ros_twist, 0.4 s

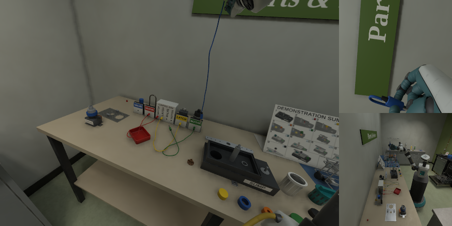R 444 -582 693, 88 -16 45, -5 -97 -25, 0, tips 19 36 105, 19 58 107, 7 45 63, -10 43 56, -22 41 51. Base. Head -43 20. Camera 153 -69 464, 61 -64 -47, -67 -73 12

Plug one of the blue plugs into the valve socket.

twist: {linear: {x: 0.001, y: 0.001, z: 0.000}, angular: {x: 0.00, y: 0.00, z: 0.00}}
gripper: {position: 0.000}
thumb: {thumb_x: 0.000, thumb_y: 0.000, thumb_z: 0.000}
index: {index_x: 0.000, index_y: 0.000, index_z: 0.000}
middle: {middle_x: 0.000, middle_y: 0.000, middle_z: 0.000}
ring: {ring_x: 0.000, ring_y: 0.000, ring_z: 0.000}
little: {little_x: 0.000, little_y: 0.000, little_z: 0.000}
cmd_vel: {linear: {x: 0.239, y: 0.133}, angular: {z: 0.008}}
head: {pan: 0.00, tilt: 0.00}
